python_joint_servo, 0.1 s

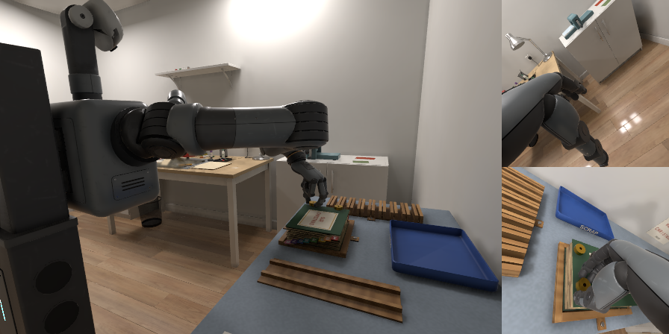R joints 57 80 -67 111 72 -112 155, 501 -413 71, -1 0 -100, -39 -92 1, 24, tips 17 25 123, 25 65 124, 6 66 124, -13 42 56. L joints 52 50 -30 116 47 -99 54, 599 154 233, 0 0 -100, -100 0 0, 96, tips 17 13 122, 29 -106 123, 6 -107 125, -18 -107 121. Torso joints 573. Base. Camera -297 -659 348, 84 51 -19, 51 -86 -3
right.servo_j([1.001, 1.404, -1.165, 1.944, 1.263, -1.947, 2.713])
right.gripper.move(0.024)
right.move_thumb(0.017, 0.025, 0.123)
right.move_index(0.025, 0.065, 0.124)
right.move_middle(0.006, 0.066, 0.124)
right.move_ring(-0.013, 0.042, 0.056)
left.servo_j([0.915, 0.866, -0.531, 2.031, 0.829, -1.733, 0.942])
left.gripper.move(0.096)
left.move_thumb(0.017, 0.013, 0.122)
left.move_index(0.029, -0.106, 0.123)
left.move_middle(0.006, -0.107, 0.125)
left.move_ring(-0.018, -0.107, 0.121)
torso.move(0.573)
base.move(0.000, 0.000, 0.000)

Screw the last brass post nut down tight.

right.servo_j([1.001, 1.406, -1.165, 1.945, 1.262, -1.946, 2.712])
right.gripper.move(0.027)
right.move_thumb(0.017, 0.024, 0.123)
right.move_index(0.025, 0.069, 0.124)
right.move_middle(0.006, 0.068, 0.124)
right.move_ring(-0.013, 0.042, 0.058)
